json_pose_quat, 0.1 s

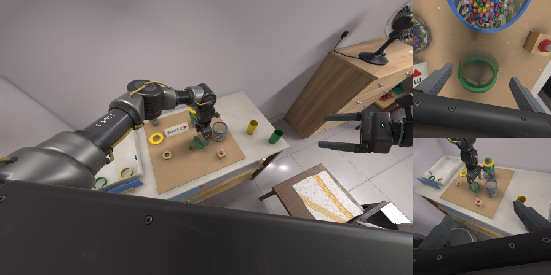R 414 -334 1235, 36 75 -55, 90 -43 1, 110. L 555 79 912, -3 5 -100, -88 -48 0, 104. Base. Head 7 57. Camera 119 8 1586, 54 6 -84, 12 -99 0
{"right": {"position": [0.414, -0.334, 1.235], "rotation": [0.251, -0.744, -0.472, -0.401], "gripper": 0.110}, "left": {"position": [0.555, 0.079, 0.912], "rotation": [0.014, -0.860, 0.510, 0.025], "gripper": 0.104}, "base": [0.000, 0.000, 0.000], "head": [0.119, 0.999]}

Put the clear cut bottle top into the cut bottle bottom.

{"left": {"position": [0.553, 0.081, 0.887]}}
